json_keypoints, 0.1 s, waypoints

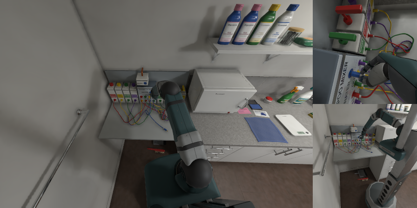R 791 86 1029, 74 49 -46, -14 -56 -82, 0, tips 15 40 123, 20 57 126, 7 44 64. Base. Head -10 49. Camera 12 160 1790, 64 -11 -76, -17 -99 0
{"arm": {"points": [701.9, 27.4, 1084.1, 792.6, 91.3, 1037.3, 789.8, 80.1, 1021.0], "thumb": [14.9, 40.1, 123.5], "index": [20.4, 57.2, 125.6], "middle": [6.5, 44.1, 63.6]}, "base": [0.0, 0.0, 0.000], "head": [-0.170, 0.861]}

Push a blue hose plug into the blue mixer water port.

{"arm": {"points": [720.8, 25.5, 1089.8, 812.5, 90.1, 1045.8, 810.0, 78.4, 1028.5], "thumb": [17.0, 54.1, 118.5], "index": [19.1, 41.2, 119.6], "middle": [6.5, 45.1, 62.6]}, "base": [0.7, 0.0, 0.000], "head": [-0.173, 0.862]}
